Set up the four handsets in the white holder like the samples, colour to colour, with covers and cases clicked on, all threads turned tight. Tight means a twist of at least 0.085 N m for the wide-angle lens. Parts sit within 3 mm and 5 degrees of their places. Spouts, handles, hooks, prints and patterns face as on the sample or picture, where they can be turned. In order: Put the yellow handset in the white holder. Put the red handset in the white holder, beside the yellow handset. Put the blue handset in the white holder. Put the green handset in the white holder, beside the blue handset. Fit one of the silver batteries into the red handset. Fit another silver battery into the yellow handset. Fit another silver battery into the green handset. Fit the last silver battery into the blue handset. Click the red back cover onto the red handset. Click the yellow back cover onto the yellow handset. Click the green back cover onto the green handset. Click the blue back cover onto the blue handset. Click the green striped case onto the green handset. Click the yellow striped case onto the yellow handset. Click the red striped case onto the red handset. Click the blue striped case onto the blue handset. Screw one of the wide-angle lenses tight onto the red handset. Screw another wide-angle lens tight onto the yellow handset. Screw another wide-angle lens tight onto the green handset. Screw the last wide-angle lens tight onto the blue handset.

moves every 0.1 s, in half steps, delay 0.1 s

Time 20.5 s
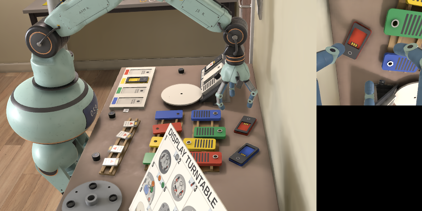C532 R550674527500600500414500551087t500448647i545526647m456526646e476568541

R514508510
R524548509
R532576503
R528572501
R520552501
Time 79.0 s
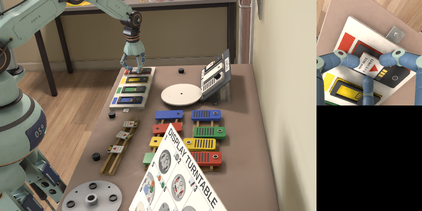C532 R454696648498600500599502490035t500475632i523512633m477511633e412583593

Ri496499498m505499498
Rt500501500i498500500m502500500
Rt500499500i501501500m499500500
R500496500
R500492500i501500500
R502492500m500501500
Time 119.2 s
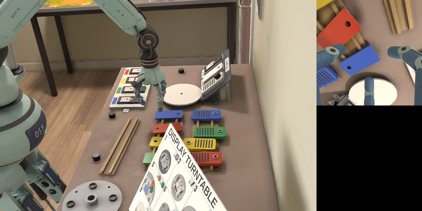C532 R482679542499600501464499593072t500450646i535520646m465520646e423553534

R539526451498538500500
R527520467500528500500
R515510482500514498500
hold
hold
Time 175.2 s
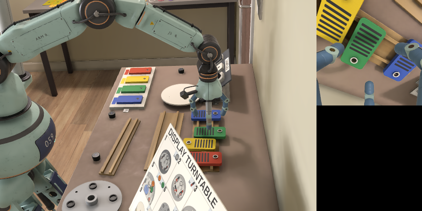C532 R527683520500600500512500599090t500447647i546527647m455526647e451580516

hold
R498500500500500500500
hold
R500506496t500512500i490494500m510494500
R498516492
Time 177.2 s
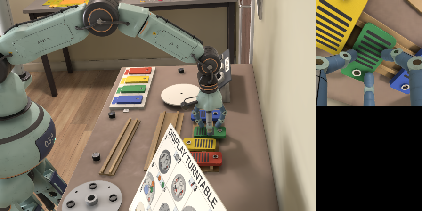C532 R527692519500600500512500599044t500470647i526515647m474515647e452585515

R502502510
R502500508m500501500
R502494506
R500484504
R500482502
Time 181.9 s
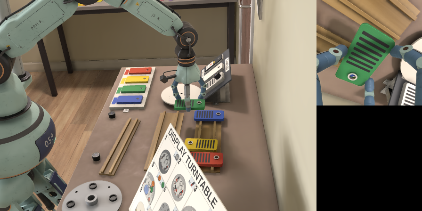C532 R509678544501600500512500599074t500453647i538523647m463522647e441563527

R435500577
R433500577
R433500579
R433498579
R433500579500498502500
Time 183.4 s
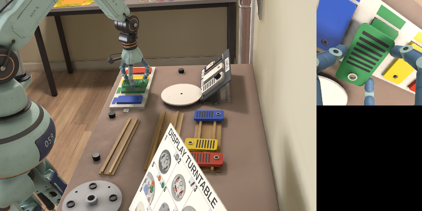C532 R456687605500600500511500599074t500453647i538523647m463522646e420557563

R496504506
hold
hold
R500510500
R500520500500500502500
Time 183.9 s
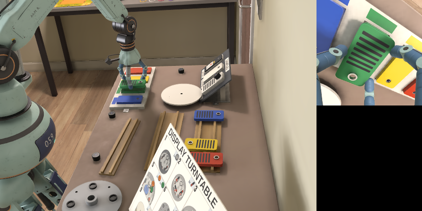C532 R454688607500600500511500599074t500453647i538523647m463522646e420558565

R500520500
R500516500
R500514500
R500514500
hold
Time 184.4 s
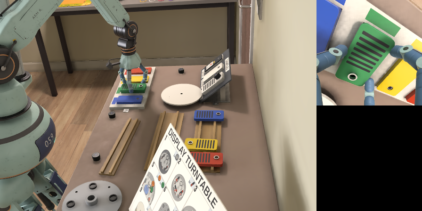C532 R454693607499600500511500599074t500453647i538523647m463522646e421562566

R500504500
R500500500
hold
Rt500505500i501498500m501497500
Rt500502500i500499500m500499500
Rt500499500i501501500m499501500
Rt500497500i503502500m497501500
Rt500496500i505502500m496502500
hold
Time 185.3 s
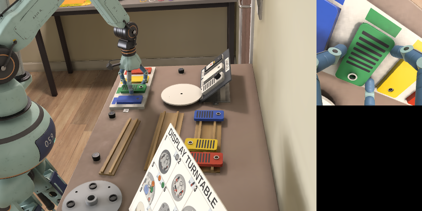C532 R454694607499600500511500599077t500452647i539524647m462523646e422562566

Rt500499500i503501500m496502500
hold
hold
R500490500
R500482500
R500482498
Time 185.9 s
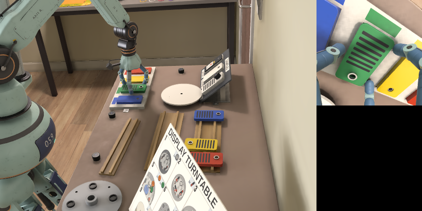C532 R454693607499600500511500599085t500449647i543525647m457525646e421562566

R500486498t500506500i495497500m505497501
Rt500512500i490494500m510494501
R500496498t500512500i490494500m510494500
Rt500512500i490494500m510494500
Rt500505500i496497500m504498500
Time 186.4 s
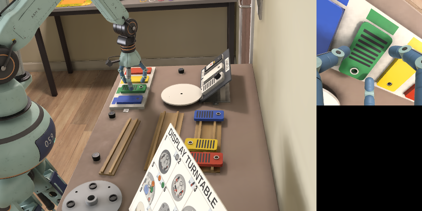C532 R454690607499600500511500599066t500459647i536521647m465521647e421559565

R500500498t500510497i488493496m512493496
Rt500505500i496497500m504497500
R500500498500500498500t500503499i496498499m504497499
R500502498t500513496i484491494m516491494
R500502498t500500501i500500501m500500501
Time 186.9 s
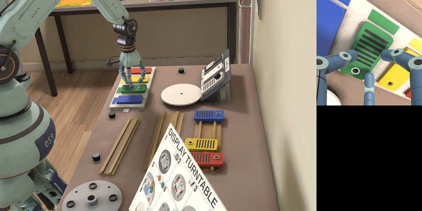C532 R454690606500600500511500599044t500470646i526515646m474515646e420559565

R500502498500502500500t500506499i493496498m507496498
R500502498t500493502i508505503m492505503
R500502498t500495501
R500502498
R500502498i503501501
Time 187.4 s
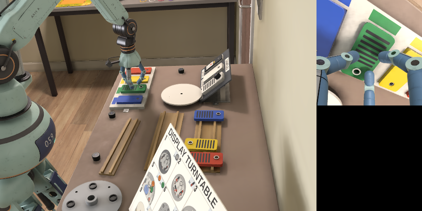C532 R454690606500600500512500599039t500472646i523514646m477513646e421559565

R500508498
R500512500
R500516500
R500520500
R500526500m499500501
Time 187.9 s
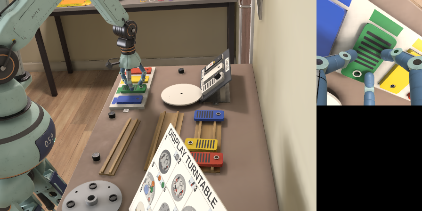C532 R454692606500600500512500599044t500470646i526514646m475515646e421560565

R500532500t500502500i497499500m502499500
R500536500t500506499i492496498m507496498
R500536500t500511497i486492495m513492495
Rt500515496i481489493m518489493
R502532502t500513496i485491494
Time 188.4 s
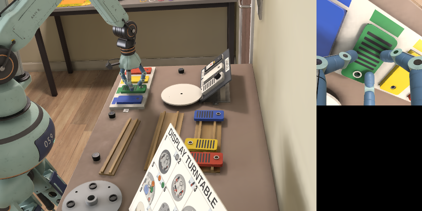C532 R454693605500600499512501599035t500472644i521513644m480512644e422561566

R502522508t500505500i498499499m501499499
R502512510t500492504i515509506m485509506
R502496510t500485504i525514507m476514507
R502484508t500484503i521512505m479512505
R500474502t500486503i516509503m484510503
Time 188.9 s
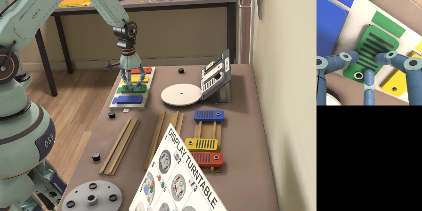C532 R454692605500600498512502599036t500470645i521512644m479512644e421561566

R500468498t500496501i507504501m493504501
R500474498t500501500i502501500m498501500
R500484502
R500492502i499500500
hold
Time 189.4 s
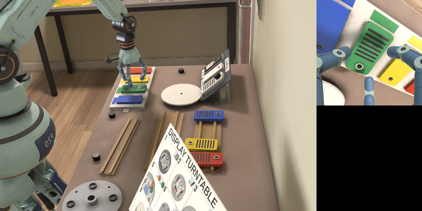C532 R454686606500600500512500599065t500460647i535520646m465520646e419556563

hold
hold
R509492486t500488500i510506500m490506500
R519482469t500487500i511506500m489507500
R532474447i509505500m491505500
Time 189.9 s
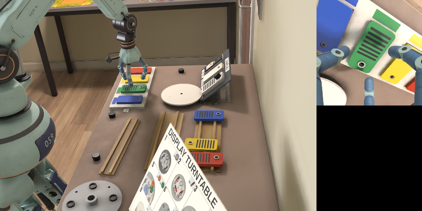C532 R455684604500600500512500599076t500453647i539523647m460523647e419555562

R541472430
R549474420500502500500
R552482416
R552492414
R552498414
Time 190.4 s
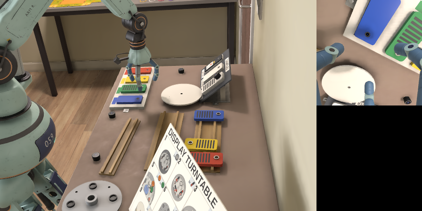C532 R468678583500600501513499599089t500447646i545526647m455526647e423550549

R554500412
R554500414498502500500
R554500414
R554500414
R554500412
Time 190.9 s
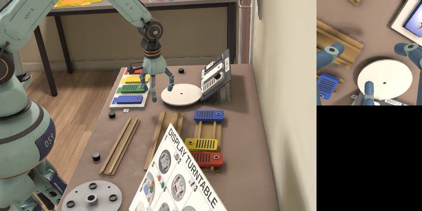C532 R483678559499600500514500599089t500447646i545526647m454526647e429551537

R552500414500502498500
R552500412
R554500412
R554500414
R552502414498502500500
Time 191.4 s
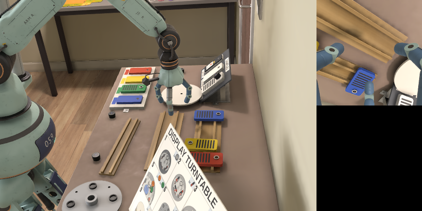C532 R496678538500600501514499599089t500447646i545526647m454526647e436555524

R552502414
R554506414
R552514418
R547520424
R537522442500502498500
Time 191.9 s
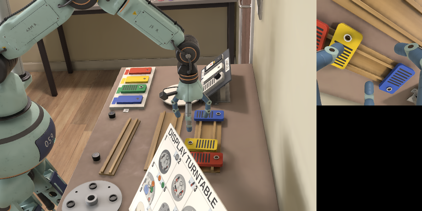C532 R512680512499600500515500599089t500447646i545526647m454526647e443564513

R524518461
R511510480
R502504494
hold
hold
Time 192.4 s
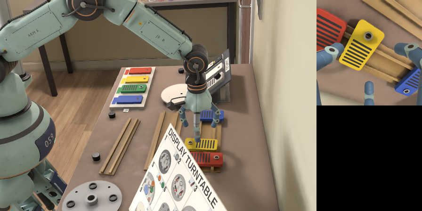C532 R517683505500600500516500599089t500447646i545526647m454526647e446570508

R502512494500502500500t500506500i495497500m505497500
R505522486t500512500i490494500m511494500
R505526482500504500500t500512500i490494500
R503526484t500512500i490494500m510494500
R502516492500502500500t500512500i489494500m510494500
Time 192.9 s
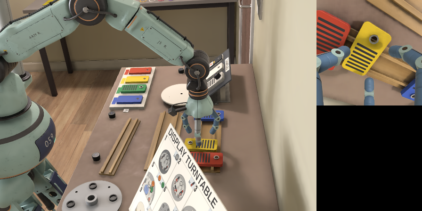C532 R518687502500600500518500598070t500458647i538522647m463521647e448573506

Rt500503499i495497499m505497499
Rt500514496i482490494m518490494
Rt500504499i495497499m505498499
Rt500514496i484491494m516491494
Rt500497502i502501502m497501502
